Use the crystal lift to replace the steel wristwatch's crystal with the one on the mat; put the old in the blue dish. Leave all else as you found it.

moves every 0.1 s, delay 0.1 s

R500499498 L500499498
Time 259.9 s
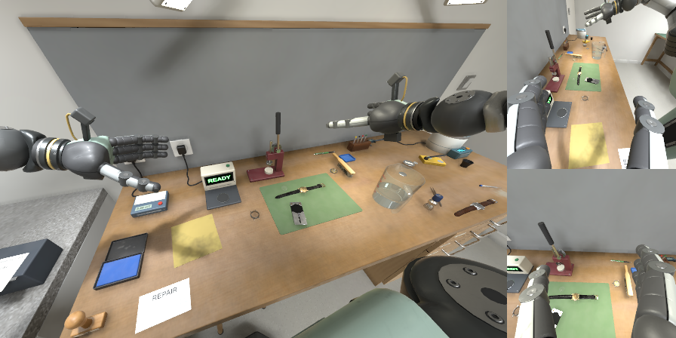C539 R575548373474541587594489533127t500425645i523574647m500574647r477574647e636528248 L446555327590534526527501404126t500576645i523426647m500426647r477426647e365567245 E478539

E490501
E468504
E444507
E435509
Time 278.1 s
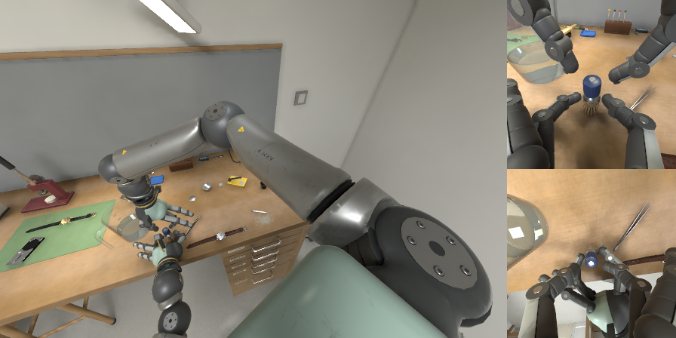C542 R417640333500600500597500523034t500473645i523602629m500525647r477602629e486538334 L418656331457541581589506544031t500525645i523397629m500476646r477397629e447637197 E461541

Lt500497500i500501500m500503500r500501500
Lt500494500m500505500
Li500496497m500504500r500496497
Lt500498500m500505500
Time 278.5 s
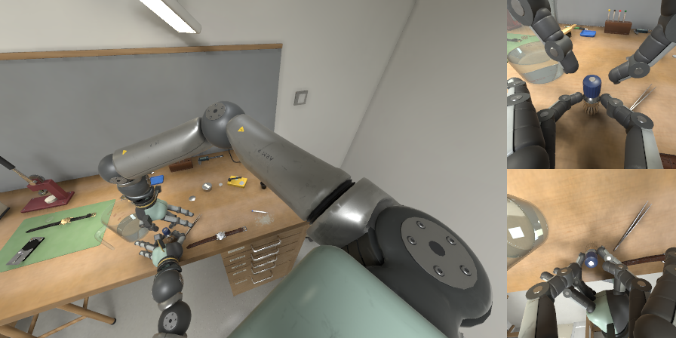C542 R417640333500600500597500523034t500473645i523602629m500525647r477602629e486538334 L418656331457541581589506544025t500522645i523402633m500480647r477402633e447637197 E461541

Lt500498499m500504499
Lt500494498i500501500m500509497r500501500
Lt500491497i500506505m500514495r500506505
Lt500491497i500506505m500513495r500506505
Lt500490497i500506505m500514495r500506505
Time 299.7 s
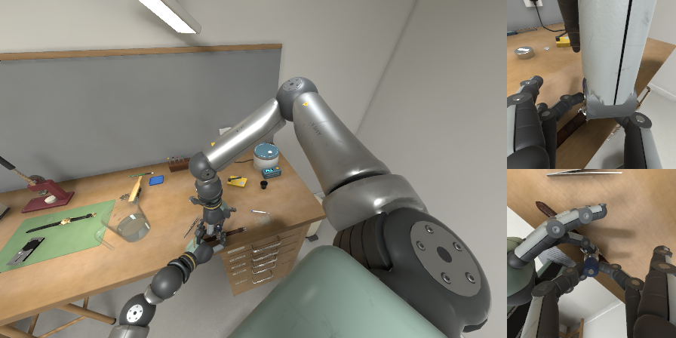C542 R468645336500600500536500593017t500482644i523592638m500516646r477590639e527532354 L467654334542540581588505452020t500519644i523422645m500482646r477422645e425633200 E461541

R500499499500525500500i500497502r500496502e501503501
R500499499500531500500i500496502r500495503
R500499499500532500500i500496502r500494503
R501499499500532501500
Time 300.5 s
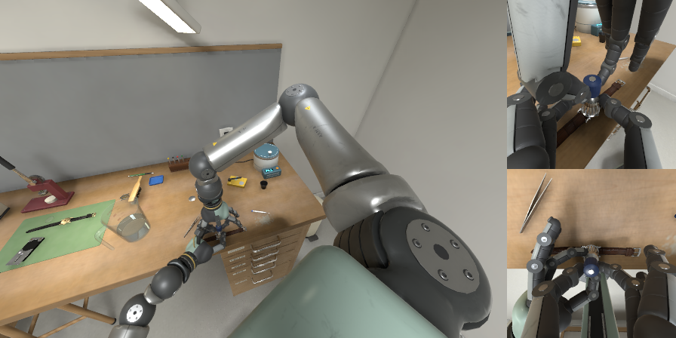C542 R468644336500600501594500534017t500482644i523582643m500516646r477578645e529535355 L467654334542540581588505452020t500519644i523422645m500482646r477422645e425633200 E461541

R500499499500530500500
R501499499500526500500
R501499499500495500500 L500499499
hold
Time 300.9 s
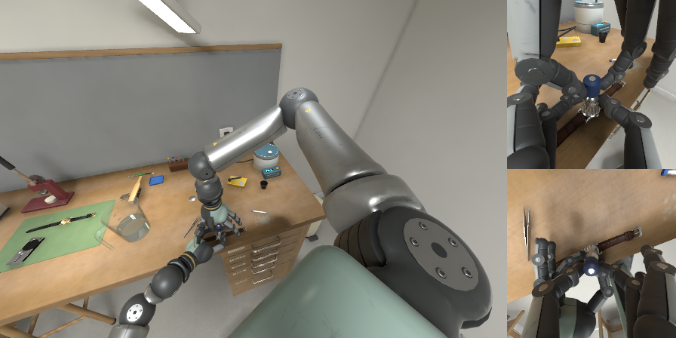C542 R468644335500600501600500498017t500482644i523579645m500516646r477577645e529538355 L467654334542540581588505452020t500519644i523422645m500482646r477422645e425633200 E461541

hold
hold
hold
R501500500498500501500t500516494i500498500m500476489r500499500 L500500499499500501500
R501500502497500502500t500509497i500497501m500485494r500497501 L501500500497500502500
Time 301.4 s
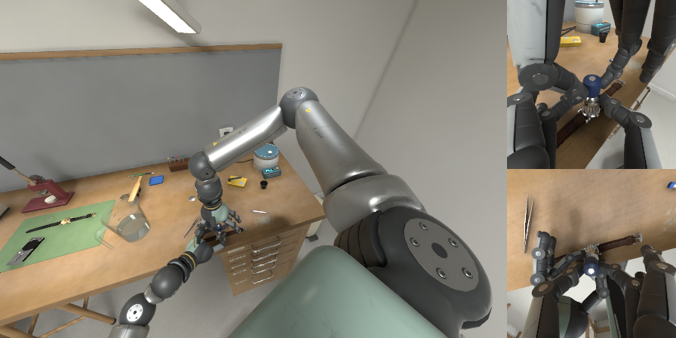C542 R468644335500600501600500510017t500482644i523579645m500516646r477577645e529537355 L467654334542540581588505452020t500519644i523422645m500482646r477422645e425633200 E461541

R502500502497500502500m500486495r500499501 L501500500497500502500
Rt500511496m500483493r500501500 L501500499498500501500
R501499500t500513495i500501500m500480492 L501499499
R500498500t500511496i500501500m500484493 L500497499
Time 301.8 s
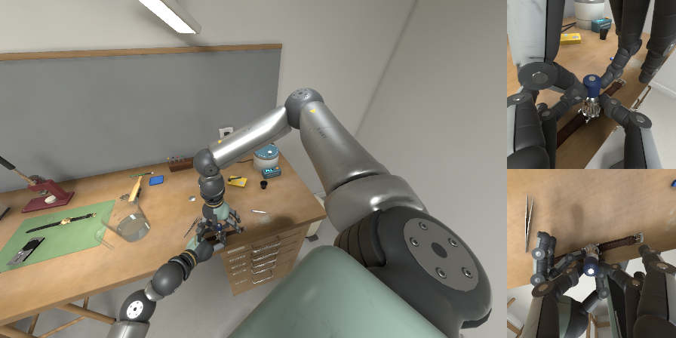C542 R468644336497600497599503510018t500481644i523576646m500516646r477576646e533538356 L467654334541544580588505452020t500519644i523422645m500482646r477422645e425633202 E461541

R500496499501500499500t500504499m500494498 L500495498501501499500
R499493498502499499500t500499500i500499500m500501500r500499500 L500493498502500499500
R499492496503499499500 L500492497503500499500
R499491496503502499500t500499500 L500491497503500499500
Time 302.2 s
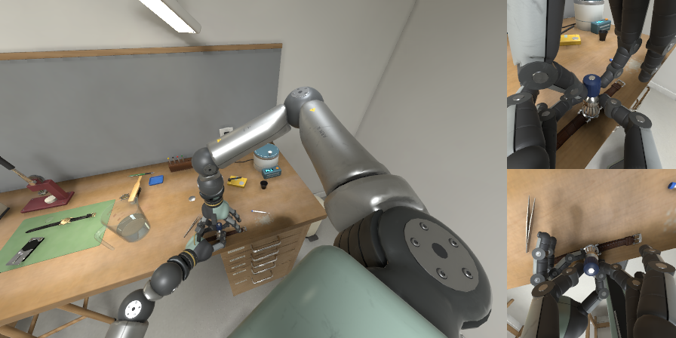C542 R468643336498600498599502510020t500481645i523577646m500518647r477576646e532537355 L467652334542543580588504452020t500519644i523422645m500482646r477422645e425633202 E461541

R499489497502509499500t500499500m500500499 L500489498502500499500
R500488499500518499500t500497500m500502500 L500488499
R500484499499528500500t500493500i500509496m500507500r500509496e502493499 L500484499501500500500
R500481499500533500500t500493500i500514493r500514493 L501481499
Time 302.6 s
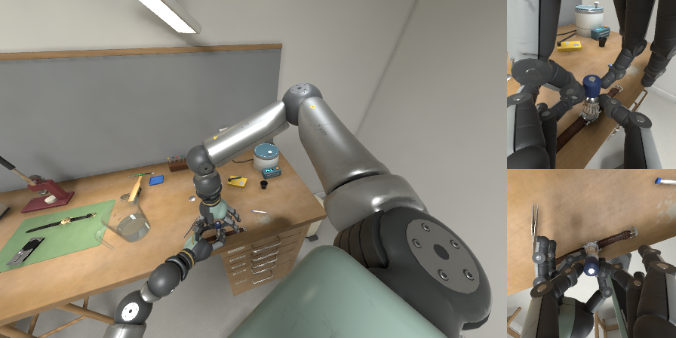C542 R468639336500600500600500496023t500479645i523576646m500519646r477576646e531535355 L467648334542541581588504452020t500519644i523422645m500482646r477422645e425633201 E461541

R500484498500527500500t500496500i500514492r500517490 L501484498
R501489499500519500500i500513491r500516490 L500489498
R500494499500510500500i500513491r500513491
Rr500508494 L500498499
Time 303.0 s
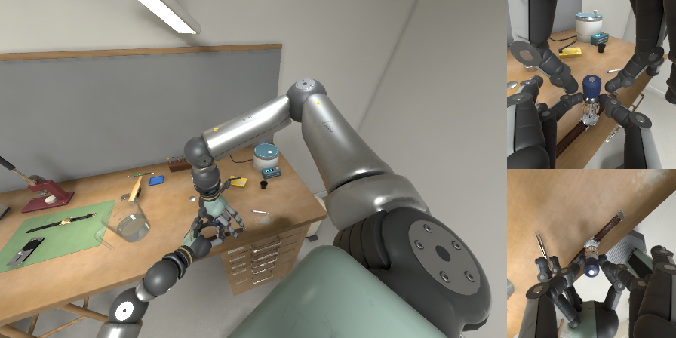C542 R468632336500600501590500457035t500473645i523592637m500525647r477594636e533533355 L467642334542540581588505452020t500519644i523422645m500482646r477422645e424633202 E461541

Ri500506495r500504497
hold
R501498499r500502498 L500498499
R501492499i500501499 L500491499
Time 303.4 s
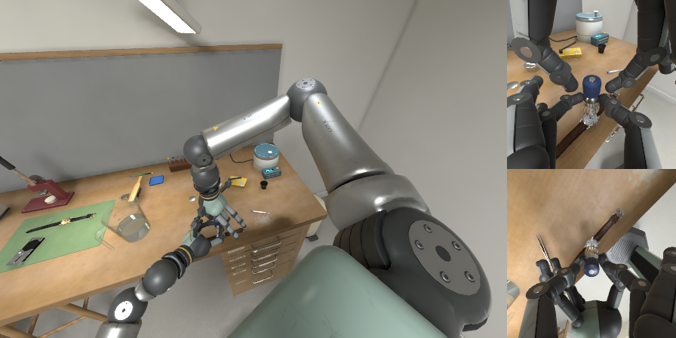C542 R468632336500600500589500454035t500473645i523601630m500525647r477601631e533532355 L467642333542540581588505452020t500519644i523422645m500482646r477422645e424633202 E461541

R500483498e500484496 L500482499
R500472498r500503497e501473493 L501472498
R499463499e504473492 L500463499
R493458504e501470490 L494458504500501500500
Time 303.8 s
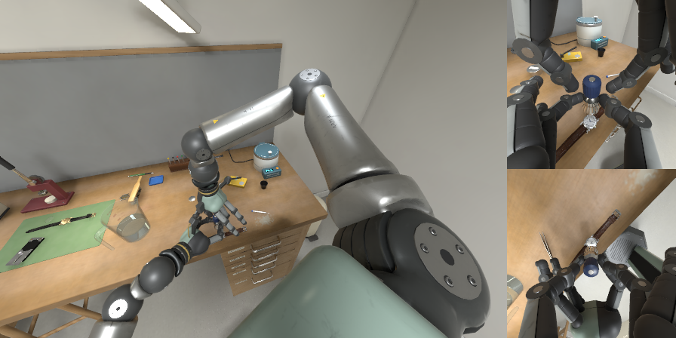C542 R468625335500600501589500455035t500473645i523602629m500525647r477601631e534526353 L467635333542540581588505452020t500519644i523422645m500482646r477422645e422632204 E461541

R487461512e494471488 L487461511
R476472522499501500500e484480489 L476472522500502500500
R469488527499503499500e473495493 L469489528500503500500
R465496531500503500500e467501494 L464494532500503500500
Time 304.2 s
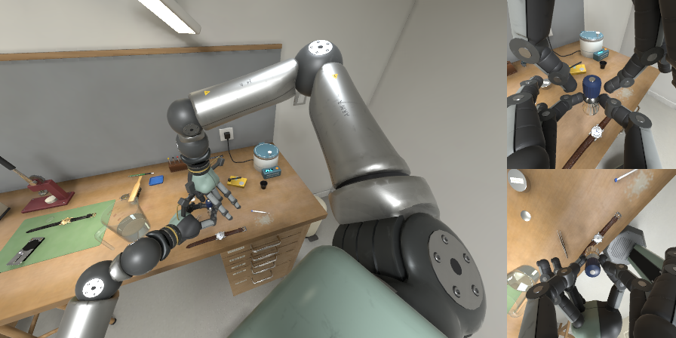C541 R461609341500600500589500454035t500473645i523602629m500525647r477601631e531514349 L461619339543540581587505451020t500519644i523422645m500482646r477422645e414627217 E461541

R465499531501502500500 L464497531500503500500
R466499531501502500500 L466498530500503500500
R467499530501503500500 L467498530500502500500
R466498530501503501500 L466498530500502500500
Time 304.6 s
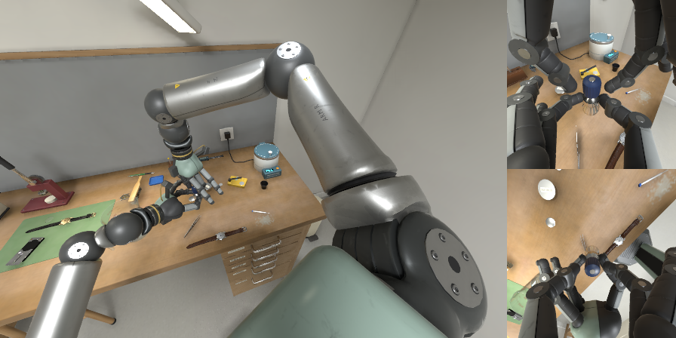C542 R446609355501600499587499450035t500473645i523602629m500525647r477601631e517515345 L446619353547540578584505447020t500519644i523422645m500482646r477422645e408618229 E461541

R467499530501502501500 L466498530500502500500
R470500528501502501500 L469498527501502500500
R475499523501502500500 L475499522
R483498516 L483499515500501501500
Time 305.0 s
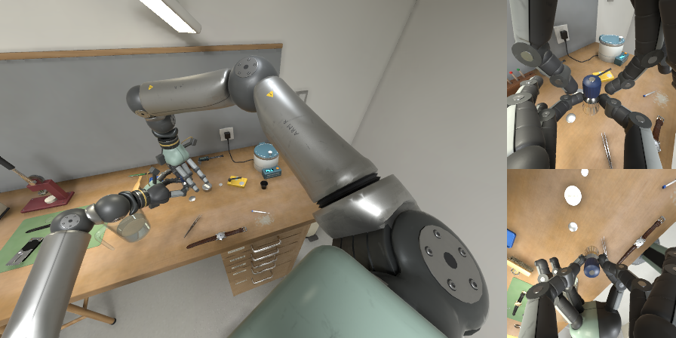C542 R432609369500600499585499447035t500473645i523602629m500525647r477601631e499520338 L431618367550540577583504444020t500519644i523422645m500482646r477422645e403607240 E461541

R490497509501501501500 L490498508
R497498503 L496498503
hold
hold
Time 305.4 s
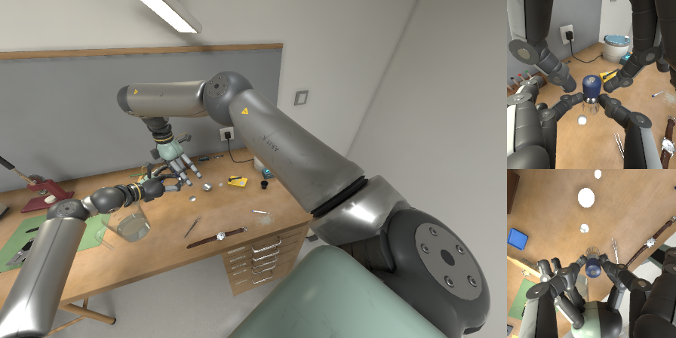C542 R426608374500600500584500446035t500473645i523602629m500525647r477601631e490525333 L425618372551540576582505443020t500519644i523422645m500482646r477422645e402602245 E461541

hold
hold
hold
hold
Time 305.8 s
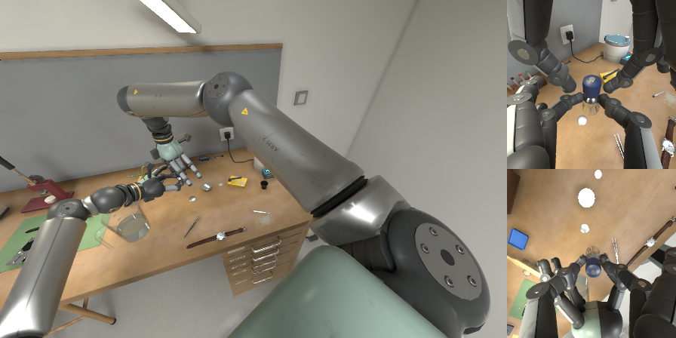C542 R426609374500600500584500446035t500473645i523602629m500525647r477601631e490525333 L425618372551540576582505443020t500519644i523422645m500482646r477422645e402602245 E461541

R503500498
hold
hold
hold
B501502499
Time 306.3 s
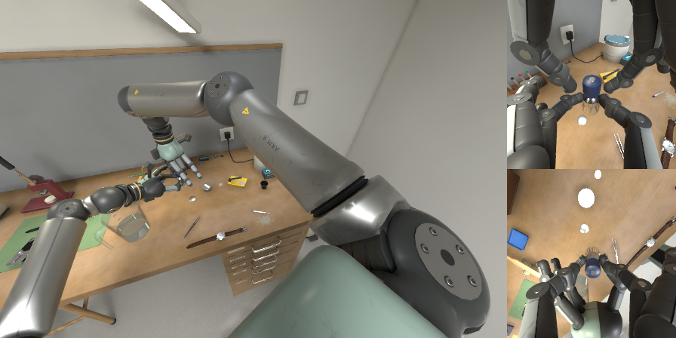C542 R426609374500600500584500446035t500473645i523602629m500525647r477601631e490525333 L425618372551540576582505443020t500519644i523422645m500482646r477422645e402602245 E461541

B505506497
B510512493
B516519489
B521526486
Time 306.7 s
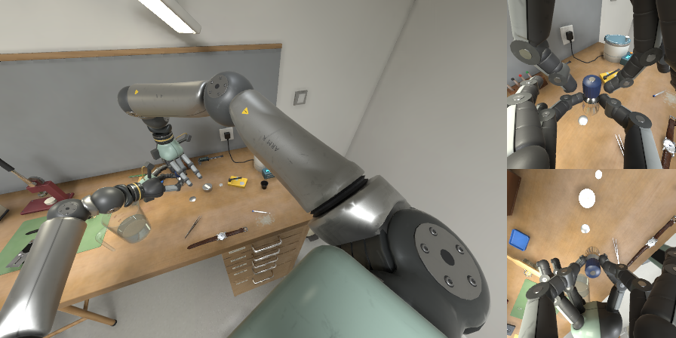C542 R426608374500600500584500446035t500473645i523602629m500525647r477601631e489525334 L425618372550540576582505443020t500519644i523422645m500482646r477422645e401602246 E461541

R498500497 B526532483
B530536480
B534541477
B538545475
